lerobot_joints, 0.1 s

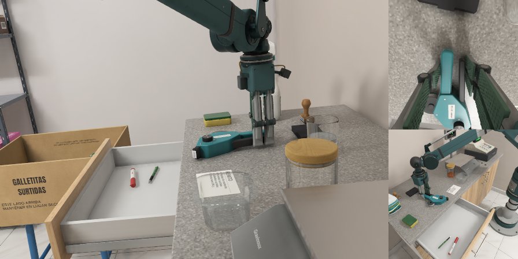R joints -10 57 112 0 90 -135, 1121 185 938, 0 0 -100, -58 -81 0, 55. Torso joints 175. Camera 306 -412 1287, 65 70 -30, 71 -70 -10
{"j1.pos": -9.6, "j2.pos": 57.2, "j3.pos": 111.7, "j4.pos": 0.2, "j5.pos": 90.0, "j6.pos": -134.7, "grip.pos": 33, "t1.pos": 174.7}

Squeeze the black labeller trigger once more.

{"j1.pos": -9.6, "j2.pos": 57.2, "j3.pos": 111.8, "j4.pos": 0.2, "j5.pos": 90.0, "j6.pos": -135.2, "grip.pos": 27, "t1.pos": 174.7}
